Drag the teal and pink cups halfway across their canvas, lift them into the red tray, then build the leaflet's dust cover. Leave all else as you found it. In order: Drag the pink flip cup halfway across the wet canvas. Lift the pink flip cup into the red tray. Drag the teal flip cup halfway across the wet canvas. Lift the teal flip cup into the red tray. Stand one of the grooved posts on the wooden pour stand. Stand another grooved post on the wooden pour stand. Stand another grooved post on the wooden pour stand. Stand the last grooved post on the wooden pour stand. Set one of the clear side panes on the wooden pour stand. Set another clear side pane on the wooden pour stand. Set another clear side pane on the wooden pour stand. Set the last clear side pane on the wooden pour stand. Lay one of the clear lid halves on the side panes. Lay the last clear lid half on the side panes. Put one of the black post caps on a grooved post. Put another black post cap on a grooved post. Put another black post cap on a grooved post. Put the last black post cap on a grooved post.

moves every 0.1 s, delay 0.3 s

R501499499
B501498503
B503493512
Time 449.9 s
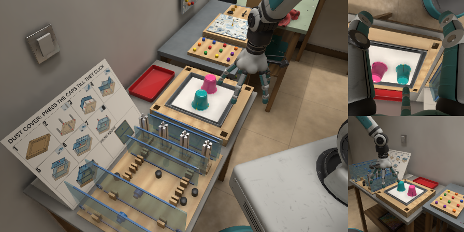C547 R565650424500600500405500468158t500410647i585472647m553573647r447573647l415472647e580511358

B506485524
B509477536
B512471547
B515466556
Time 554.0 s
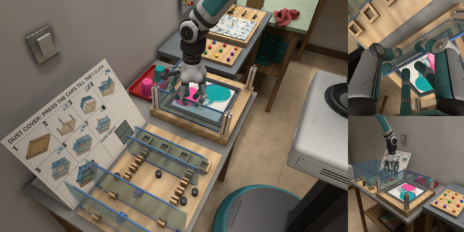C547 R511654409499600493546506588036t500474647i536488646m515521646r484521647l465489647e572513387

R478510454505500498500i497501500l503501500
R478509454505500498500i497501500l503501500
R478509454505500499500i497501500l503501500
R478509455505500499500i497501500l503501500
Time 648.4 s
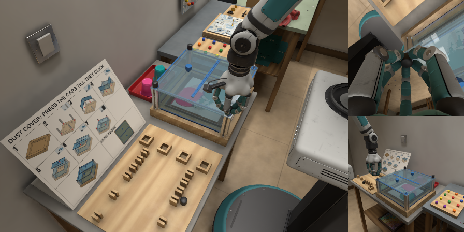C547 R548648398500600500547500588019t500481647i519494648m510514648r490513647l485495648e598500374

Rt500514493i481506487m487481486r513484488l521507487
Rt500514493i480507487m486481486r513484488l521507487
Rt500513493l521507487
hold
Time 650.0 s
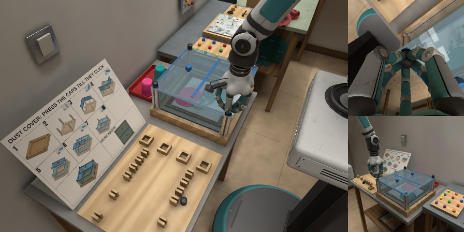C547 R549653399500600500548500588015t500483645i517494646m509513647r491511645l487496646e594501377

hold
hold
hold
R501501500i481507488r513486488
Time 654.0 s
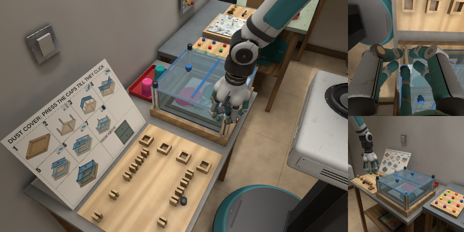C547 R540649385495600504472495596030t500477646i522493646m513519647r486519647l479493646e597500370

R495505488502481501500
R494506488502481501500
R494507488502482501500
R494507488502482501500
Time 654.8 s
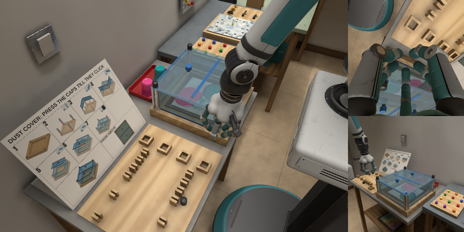C547 R534654374491599506426489566030t500477646i522493646m513519647r486519647l479493646e589502368

R494506488503481501500
R495507488503481501500
R495506488502482500500
R495506488503482500500
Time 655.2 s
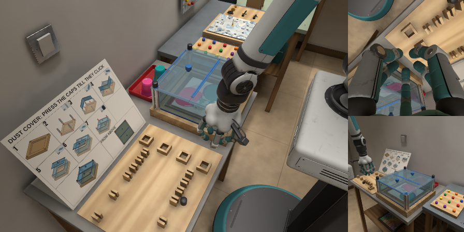C547 R531657369488599507410487542030t500477646i522493646m513519647r486519647l479493646e585503365

R495506488503481500500
R494506488503481500500
R494506488503481500500
R495507488503481500500
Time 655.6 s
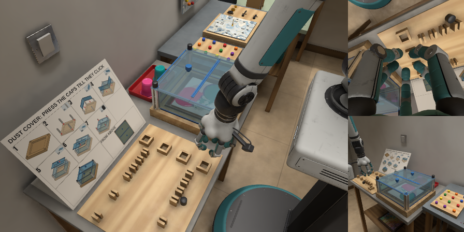C547 R529660363487599508402486515030t500477646i522493646m513519647r486519647l479493646e580505363

R495507488503482500500
R494506488503482500500
R494506488504481500500
R495506488504481500500
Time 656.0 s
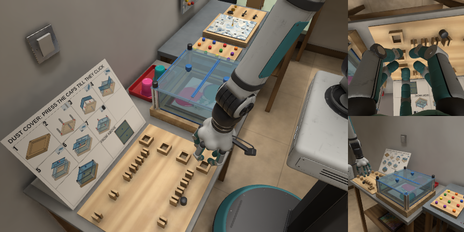C547 R526663358485598509402486487030t500477646i522493646m513519647r486519647l479493646e576507359

R495506488503481500500
R494506488503482500500
R494508488504482500500
R495509488504481500500
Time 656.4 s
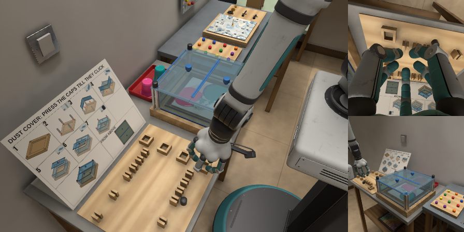C547 R523666353482598510409488459030t500477646i522493646m513519647r486519647l479493646e572510356

R494509488504481500500
R494510488504482499500
R495511488505482499500
R495511488505481500500
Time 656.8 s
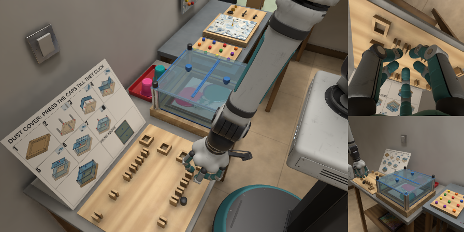C547 R520669348480598510422491438030t500477646i522493646m513519647r486519647l479493646e568513352

R495510488504481500500
R494510488504482499500
R494511488505482499500
R494511488505482499500
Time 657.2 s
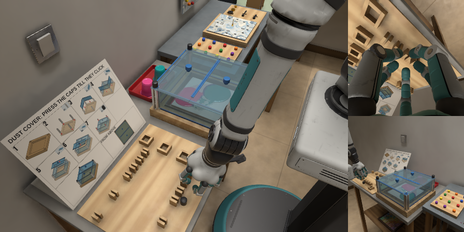C547 R517674343479597512442497419030t500477646i522493646m513519647r486519647l479493646e563518347

R495511488504482500500
R495509489504483500500
R497508491504486499500
R497505494503490500500
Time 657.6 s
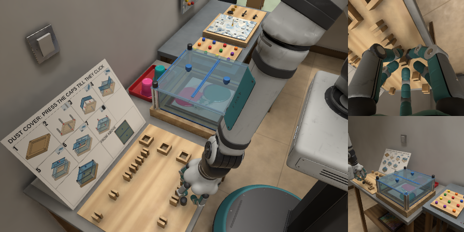C547 R514680337476596512469505405030t500477646i522493646m513519647r486519647l479493646e559522342

R499503497502494500500
hold
R501500500
hold
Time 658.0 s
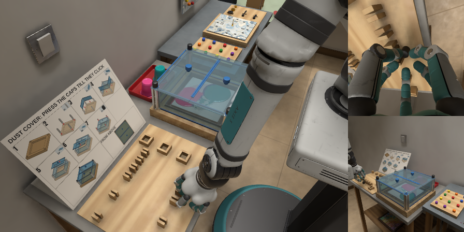C547 R513682334475596514481509402030t500477646i522493646m513519647r486519647l479493646e557525339

R501499500
hold
hold
Rt500498500i501499500m501501500r500501500l496499499
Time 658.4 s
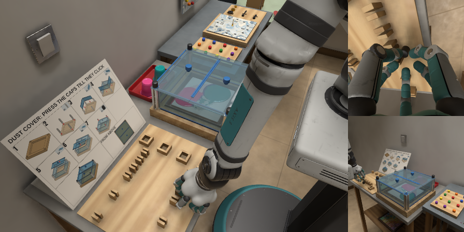C547 R513682334475596513481509402030t500477646i522493646m513519647r486519647l479493646e557525339

hold
hold
Ri501500500l495499500
Rl494498501
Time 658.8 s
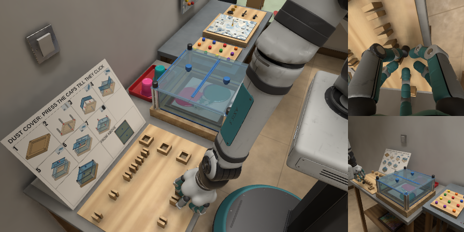C547 R513682334475596513481509402032t500476646i522492646m514519647r486519647l476492645e557525339

Rl494498501
Rl494498501
Rl494498501
Rl494498501
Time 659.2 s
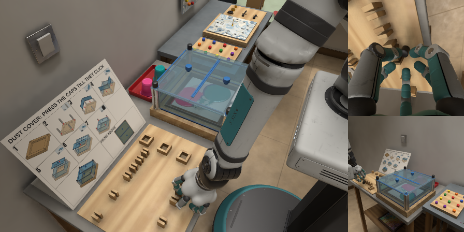C547 R513682334475596513481509402033t500475646i523492646m514520647r486519647l471490646e557525339

Rl494498501
Rl494498500
Rl494498500
R501500501l494498500
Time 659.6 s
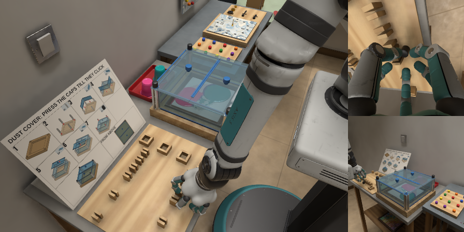C547 R513682334475596513481509402033t500475646i523492646m514520647r486519647l464488647e557525339

R500502501l494498500
R500505501l494498500
R499508502l494498500
R498510503l494498500
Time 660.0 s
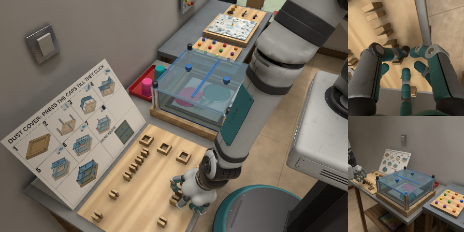C547 R512683334475596513481509402033t500475646i523492646m514520647r486519647l457486647e557526339

R498510503l494498500
R499509502l494498499
R498508501
R499508501
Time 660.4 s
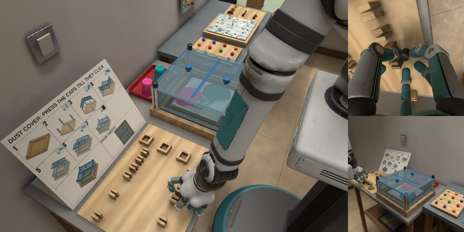C547 R511687335476596513481509402033t500475646i523492646m514520647r486519647l450484647e554529339

R500506502l499500500
R500504502
hold
hold
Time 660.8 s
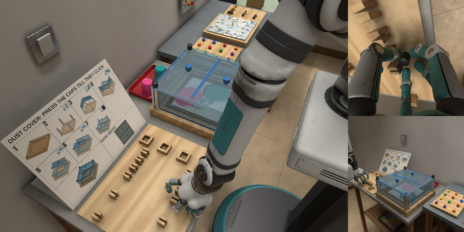C547 R510691336476596513481509402033t500475646i523492646m514520647r486519647l446482646e551532338

R501499500
hold
Rt500505501i496501500m498497500r502497500
hold
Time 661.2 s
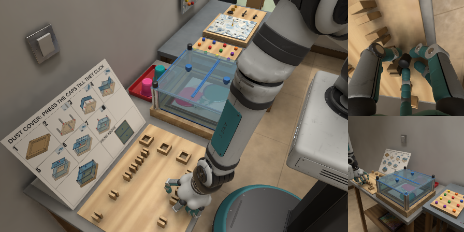C547 R510691336475596513481509402033t500475646i523492646m514520647r486519647l446482646e551533338

Rt500506500i496501500m498497500r502497500
Rt500505499i496501500m498497500r502497500
Ri496502500m498497500r502497500
Rt500502500m498497500r502497500
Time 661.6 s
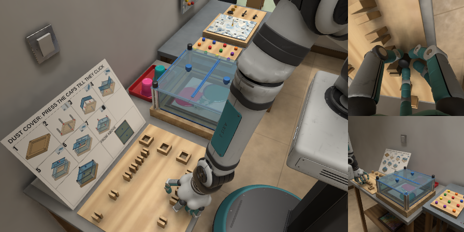C547 R510691335475596513481509402025t500480647i520493647m513517647r488517647l446482646e551533338

Rt500502500r502497500
Rt500503500r502496500
Rt500504499m499499500r502495499
Rt500505498r503494497
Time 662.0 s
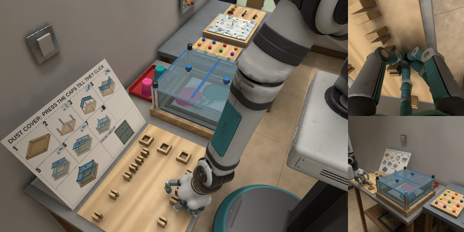C547 R510691335475596513481509402020t500483647i516495647m510514647r489515648l446482646e551533338

Rt500505496r504493496
hold
hold
R503492500
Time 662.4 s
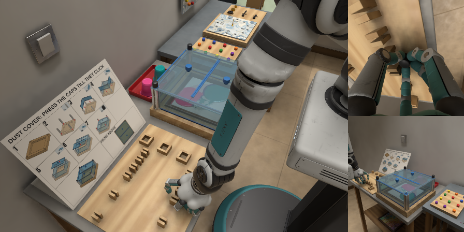C547 R510691335475596513481509402018t500483647i516495647m510514647r489515648l446482646e551533338

R505484499
R507480498
R507481498
R504488498
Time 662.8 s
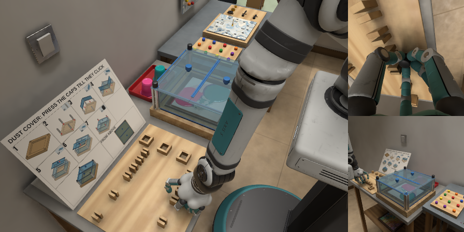C547 R511688335475596513481509402018t500483646i516495647m510514647r490515648l446482646e553530338

hold
R501499501
hold
R501499501499500500500t500499501i498500500r501498499l502500500
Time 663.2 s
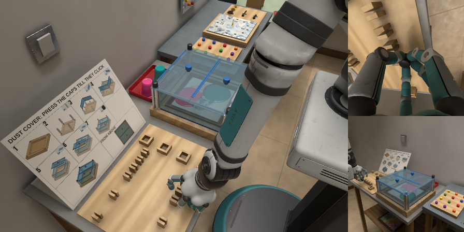C547 R512683334475596513481509402018t500483646i516495647m510514647r490515648l446482646e557526339

R502496501i495501500l505501500
R503491503
R504483509i500500499l505502500
R504475517500501500500l505502500
